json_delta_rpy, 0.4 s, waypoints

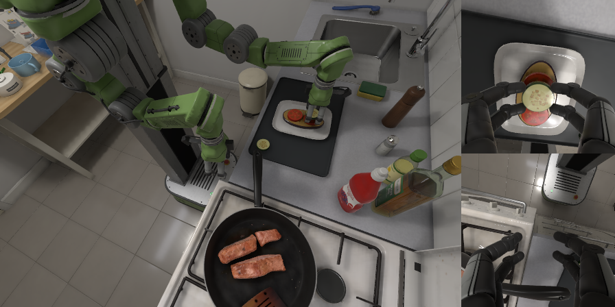R 359 -218 98, 0 0 -100, -25 97 0, 49, tips 18 -33 146, 18 33 146, -18 33 146, -18 -33 146. L 585 117 49, 0 0 -100, 14 -99 0, 35, tips 19 25 131, 18 -26 130, -18 -26 130, -18 26 130. Base. Camera 561 -468 681, -27 44 -86, 92 39 -9

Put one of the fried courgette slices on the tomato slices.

{"right": {"position": {"x": 0.1, "y": -0.1, "z": 0.0}, "thumb": {"thumb_x": 0.0, "thumb_y": 0.1, "thumb_z": 0.1}, "index": {"index_x": 0.0, "index_y": 0.4, "index_z": 0.1}, "middle": {"middle_x": 0.0, "middle_y": 0.4, "middle_z": 0.1}, "ring": {"ring_x": 0.0, "ring_y": -0.4, "ring_z": 0.1}}, "left": {"position": {"x": 1.5, "y": -0.7, "z": -16.7}, "rotation": {"roll": 0.0, "pitch": -0.1, "yaw": 0.0}, "grip": 0.26, "thumb": {"thumb_x": 0.0, "thumb_y": -0.6, "thumb_z": -0.5}, "index": {"index_x": 0.0, "index_y": 1.0, "index_z": -0.3}, "middle": {"middle_x": 0.0, "middle_y": 0.9, "middle_z": -0.2}, "ring": {"ring_x": 0.0, "ring_y": -0.9, "ring_z": -0.4}}, "base": {"forward": 0.1, "left": 0.0, "turn_left": 0.0}}
